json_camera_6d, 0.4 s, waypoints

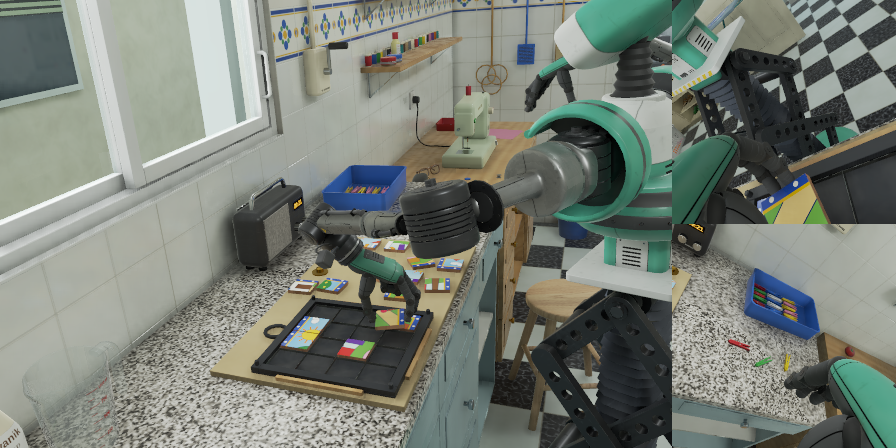R 529 -283 1480, 8 93 36, -73 -19 66, 96, tips 15 -12 123, 21 106 124, 4 106 125, -13 107 122, -28 104 102. L 103 172 1145, 17 92 36, -98 11 16, 51, tips 15 -13 125, 24 -79 125, 6 -79 125, -10 -42 57, -22 -41 52. Base. Camera 638, -8 -93 -36
{"right": {"position": [0.529, -0.283, 1.480], "rotation": [-0.677, 0.318, -0.664, -0.731, -0.188, 0.656], "gripper": 0.096, "thumb": [0.015, -0.012, 0.123], "index": [0.021, 0.106, 0.124], "middle": [0.004, 0.106, 0.125], "ring": [-0.013, 0.107, 0.122], "little": [-0.028, 0.104, 0.102]}, "left": {"position": [0.103, 0.172, 1.145], "rotation": [-0.110, 0.383, -0.917, -0.980, 0.114, 0.165], "gripper": 0.051, "thumb": [0.015, -0.013, 0.125], "index": [0.024, -0.079, 0.125], "middle": [0.006, -0.079, 0.125], "ring": [-0.010, -0.042, 0.057], "little": [-0.022, -0.041, 0.052]}, "base": [0.000, 0.000, 0.000]}

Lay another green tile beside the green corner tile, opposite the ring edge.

{"right": {"position": [0.529, -0.284, 1.481], "rotation": [-0.677, 0.318, -0.664, -0.731, -0.188, 0.656], "gripper": 0.096, "thumb": [0.015, -0.012, 0.123], "index": [0.021, 0.106, 0.124], "middle": [0.004, 0.106, 0.125], "ring": [-0.013, 0.107, 0.122], "little": [-0.028, 0.104, 0.102]}, "left": {"position": [0.109, 0.191, 1.133], "rotation": [-0.374, 0.363, -0.853, -0.911, 0.028, 0.412], "gripper": 0.036, "thumb": [0.015, -0.020, 0.123], "index": [0.023, -0.076, 0.124], "middle": [0.006, -0.076, 0.124], "ring": [-0.011, -0.042, 0.057], "little": [-0.021, -0.040, 0.053]}, "base": [0.000, 0.000, -0.001]}
